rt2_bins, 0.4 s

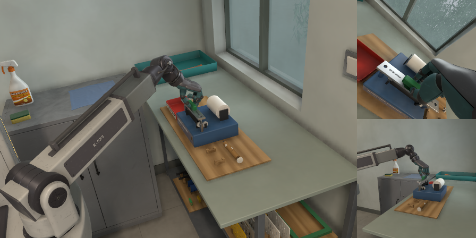R 650 340 149, -1 0 -100, 100 -2 -1, 10, tips 15 35 121, 23 61 122, 6 60 122, -8 29 65, -17 31 57. Camera 218 -816 787, 26 83 -49, 93 -36 -11

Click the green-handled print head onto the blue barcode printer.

0 128 128 115 128 128 128 255 128 127 129 128 127 128 128 127 128 128 128 128 128 128 128
